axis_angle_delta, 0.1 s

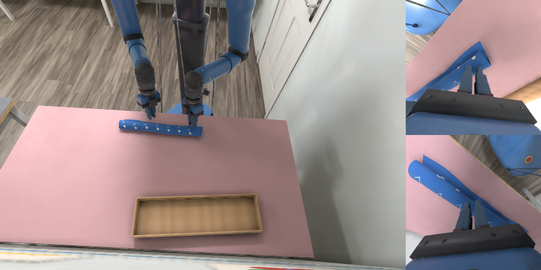R 337 -68 841, 27 4 -96, -82 54 -21, 12. L 325 137 841, 27 5 -96, 59 78 21, 12. Camera 826 288 1624, -50 -10 -86, -26 97 4

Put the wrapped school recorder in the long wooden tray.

right position: 1.0 -1.6 0.3
left position: 0.2 -0.7 0.0; rotation: 0.01 0.34 -0.94 4.8; gripper: 5.2
